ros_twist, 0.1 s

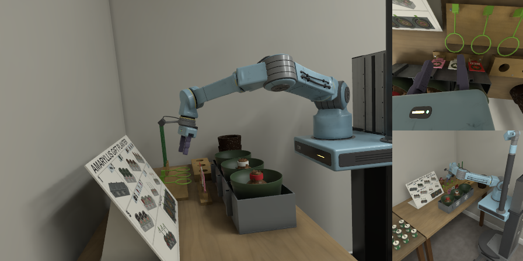R 697 82 182, 29 8 -95, 27 -96 0, 50. Base. Camera 684 1058 369, -5 -99 -12, -99 6 -9

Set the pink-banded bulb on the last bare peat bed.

twist: {linear: {x: 0.231, y: -0.092, z: 0.003}, angular: {x: 0.08, y: -0.29, z: -0.10}}
gripper: {position: 0.050}
cmd_vel: {linear: {x: 0.000, y: 0.000}, angular: {z: 0.00}}
